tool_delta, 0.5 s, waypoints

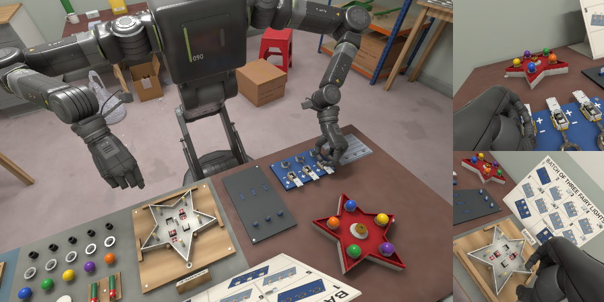R -271 468 344, 0 100 0, 67 0 -74, 17, tips 15 24 124, 15 69 125, 7 43 74, -10 40 66, -21 39 60. L 269 616 483, -32 89 -34, -48 16 86, 0, tips 18 -38 107, 19 -54 108, 6 -43 69, -10 -41 61, -21 -40 55. Base. Camera 1420, -6 74 67, 100 8 0

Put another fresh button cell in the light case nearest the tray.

R500501500500500499500t500500500i500500500m500500500r500500500l500500500 Lt500498499i500503498m500500500r500500500l500500500 B501500500
